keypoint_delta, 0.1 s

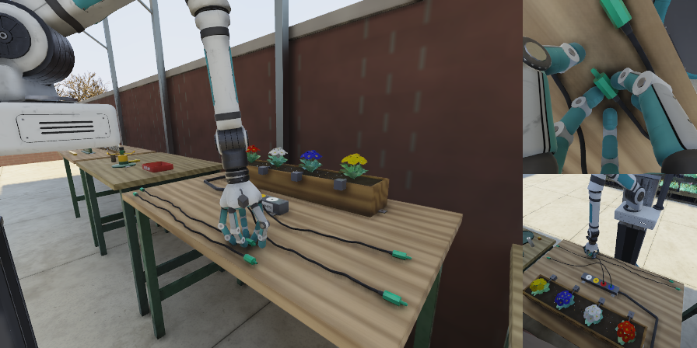R -44 300 569, 12 99 -12, -70 17 69, 64, tips 0 -51 147, 14 -4 148, 19 27 146, -21 29 146, -15 -4 148. Base. Camera 1119, -1 22 97, 100 3 0

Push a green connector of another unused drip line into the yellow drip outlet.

R492502509513487488525502475t500505500i497500498m498497501r502497501l503500498 B500500500
